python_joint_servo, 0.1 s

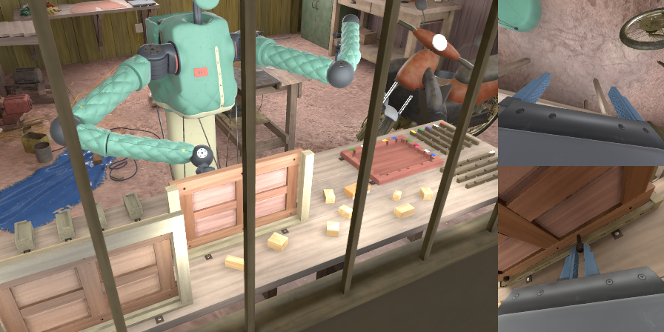R joints 72 59 -91 118 25 -68 -83, 800 -301 83, 74 -11 -67, -30 -94 -18, 12. L joints 87 15 79 124 86 101 41, 247 767 283, 0 0 -100, 0 100 0, 110. Torso joints 666. Base. Camera 1906 -812 1038, -73 43 -54, 51 86 0
right.servo_j([1.262, 1.032, -1.584, 2.062, 0.439, -1.181, -1.445])
right.gripper.move(0.012)
left.servo_j([1.517, 0.263, 1.387, 2.162, 1.507, 1.769, 0.715])
left.gripper.move(0.110)
torso.move(0.666)
base.move(0.000, 0.000, 0.000)

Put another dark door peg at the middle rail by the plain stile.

right.servo_j([1.238, 0.991, -1.617, 2.079, 0.270, -1.195, -1.471])
right.gripper.move(0.000)
base.move(0.000, 0.000, 0.001)
